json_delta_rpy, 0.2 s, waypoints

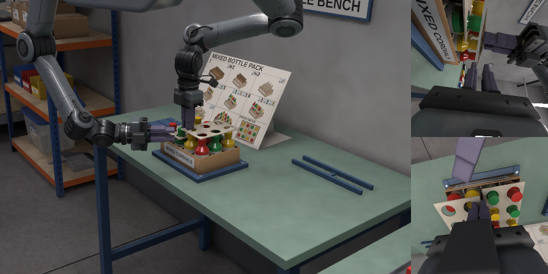R 245 -56 143, 0 0 -100, 42 91 0, 7. L 172 -36 133, 50 -87 0, 0 0 100, 15. Base. Camera -1078 -790 704, 83 42 -37, 46 -89 3

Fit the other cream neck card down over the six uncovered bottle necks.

{"right": {"position": {"x": 0.1, "y": -0.2, "z": 0.1}, "grip": 0.05}, "left": {"position": {"x": 16.9, "y": -30.3, "z": -0.1}, "rotation": {"roll": -0.1, "pitch": 0.0, "yaw": -0.1}}, "base": {"forward": 0.0, "left": 0.1, "turn_left": 0.0}}
